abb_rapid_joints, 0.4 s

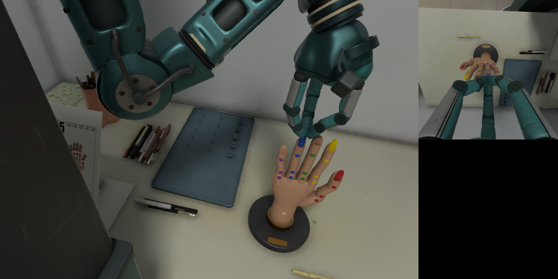R joints 55 2 128 -39 -106 -138, 193 -283 293, -5 0 -100, 45 89 -2, 0, tips 0 -8 153, 7 4 153, -7 4 154. Torso joints 837. Base. Camera -163 -214 553, 72 19 -67, 28 -96 3
MoveAbsJ [54.5,2.0,127.7,-38.7,-105.6,-137.6], vmax, fine, tool0;
g_MoveTo 0.0;
Set_thumb [0.0,-7.6,152.9];
Set_index [6.8,3.9,153.3];
Set_middle [-6.5,3.8,153.6];
Set_torso [836.6];
Set_base [0.0,0.0,0.0];

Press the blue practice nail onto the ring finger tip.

MoveAbsJ [54.6,1.3,126.3,-38.3,-104.0,-136.3], vmax, fine, tool0;
Set_thumb [0.0,-1.5,149.8];
Set_index [-2.3,-1.3,148.2];
Set_middle [3.8,-2.6,148.1];
Set_base [0.1,0.0,0.0];
